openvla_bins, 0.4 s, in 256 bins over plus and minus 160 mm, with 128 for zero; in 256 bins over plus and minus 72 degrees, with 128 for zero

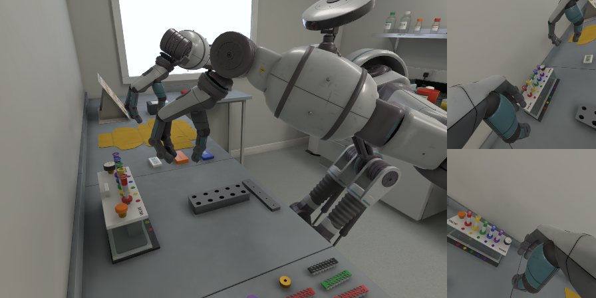R -255 -114 915, -1 91 41, -91 16 -38, 48, tips 21 24 153, 34 92 155, 10 93 155. L -95 12 627, -2 91 41, 99 6 -9, 38, tips 22 -29 153, 34 -87 155, 9 -88 154. Base. Camera 544, 1 -92 -40

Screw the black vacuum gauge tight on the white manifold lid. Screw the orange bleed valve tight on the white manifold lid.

128 128 128 128 128 128 103 128 128 128 128 128 128 128 128 128 128 128 128 128 128 128 82 128 128 128 128 128 128 128 128 128 128 128 128
